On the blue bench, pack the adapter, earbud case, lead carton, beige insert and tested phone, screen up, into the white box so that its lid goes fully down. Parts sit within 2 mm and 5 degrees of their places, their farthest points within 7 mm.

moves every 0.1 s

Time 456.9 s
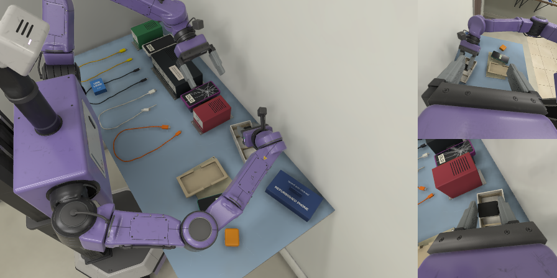C559 R535735405477565572595500530046e493696300 L501678410547550427416499445094e396624460

R493512517
R492514520
R492515521
R493515518
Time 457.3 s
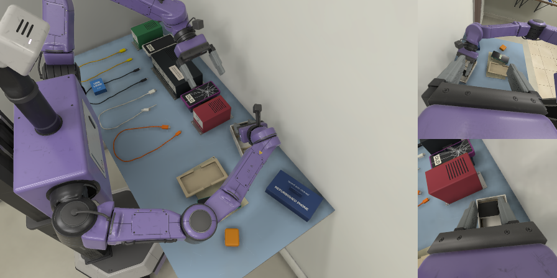C559 R532740412477565572595500530046e493698305 L501678410547550427416499445094e396624460

R494514514
R497513508
R499512504
R500509501
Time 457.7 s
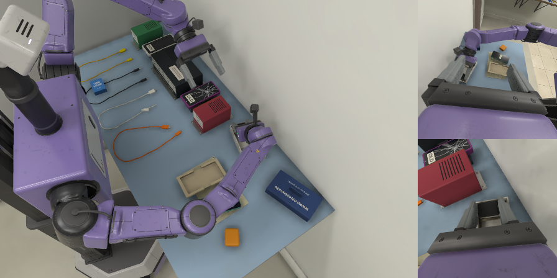C559 R531745415477565572595500530046e492701309 L501678410547550427416499445094e396624460

R499506500
hold
hold
hold
R500500500500500500510
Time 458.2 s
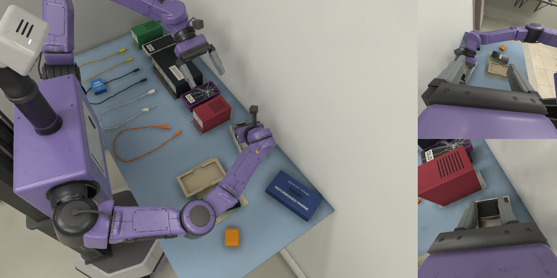C559 R531746415477566572595500530046e492702309 L501678410547550427416499445094e396624460

hold
hold
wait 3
R500499500
R500497500
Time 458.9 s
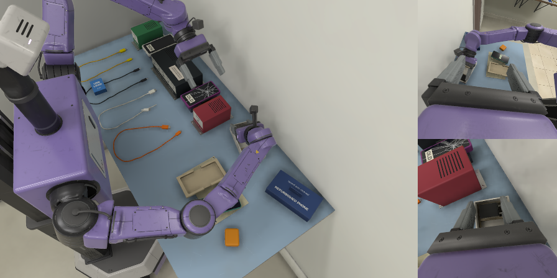C559 R531746415477565572595500530056e492702310 L501678410547550427416499445094e396624460

R500493500
R499489496
R499485491500501500510
R498485480
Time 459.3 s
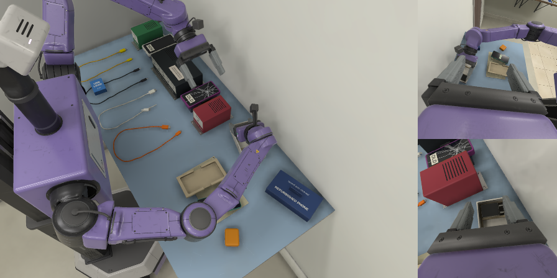C559 R530742413478566572596500529066e492700307 L501678410547550427416499445094e396624460

R497487469500502500500
R496492456499504500500
R495497447499505500500
R495500441499505500500
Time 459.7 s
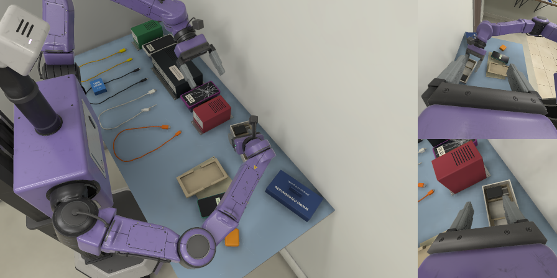C559 R529739397482566573597500524066e492699290 L501678410547550427416499445094e396624460

R494501440500504500500
R494501440500504500500
R494500440499504501500
R494501439499505501500
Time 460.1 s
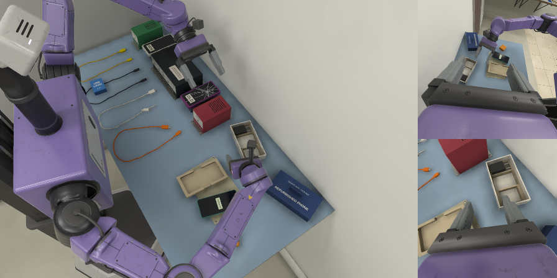C559 R526739375487567573598500518066e485698269 L501678410547550427416499445094e396624460

R494501439499505500500
R494501440499505500500
R494501440499504500500
R494500440499504501500
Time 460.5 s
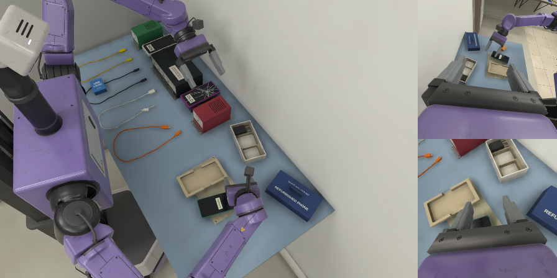C559 R524739352492567573599499511066e474694252 L501678410547550427416499445094e396624460

R494501439500504501500
R494501439500505501500
R495501439499505500500
R494501440499505500500
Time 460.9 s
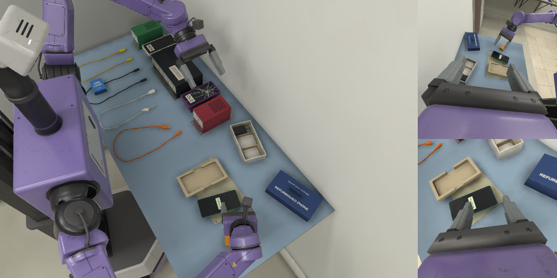C559 R522739330497568573600500505066e460688240 L501678410547550427416499445094e396624460

R495500441499504500500
R495501446499504500500
R496500453500503500500
R497500466500503501500
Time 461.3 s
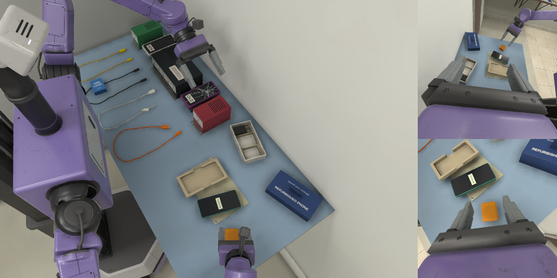C559 R520739310501568573600499500066e447682234 L500678410547550427416499445094e396624460

R498500478
R499500490
hold
hold
hold
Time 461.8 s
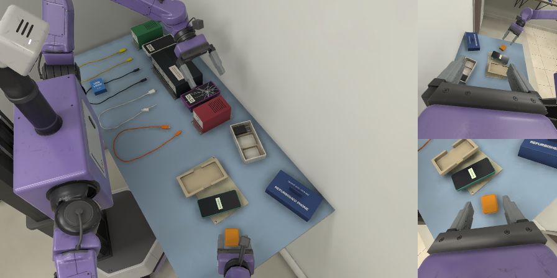C559 R519739306501568573600500498066e444681233 L501678410547550427416499445094e396624460

R500504503
R500508506
R501514512499500499500
R501519515
